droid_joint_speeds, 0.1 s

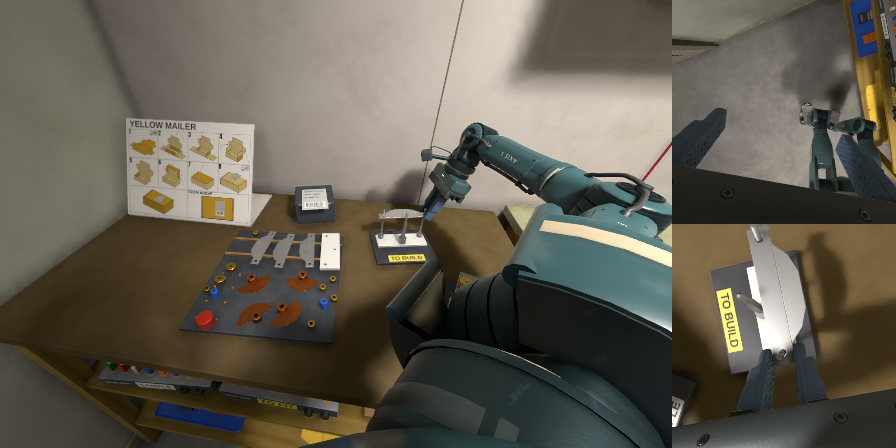R joints 123 105 -118 70 -78 88 -79, 295 -657 98, 26 27 -93, 72 -70 -1, 20. L joints -14 126 26 88 125 -99 14, 402 421 359, 0 0 -100, 0 -100 0, 110. Torso joints 374. Base. Head -48 37. Camera 87 -65 496, 53 -59 -60, -74 -67 0

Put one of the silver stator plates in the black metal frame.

[-0.03, -0.01, -0.14, -0.03, 0.07, -0.14, -0.06, 0.91, 0.00, 0.00, 0.00, 0.00, 0.00, 0.00, 0.00, 0.00, 0.000, 0.000, 0.000, 0.00, 0.00, 0.00]
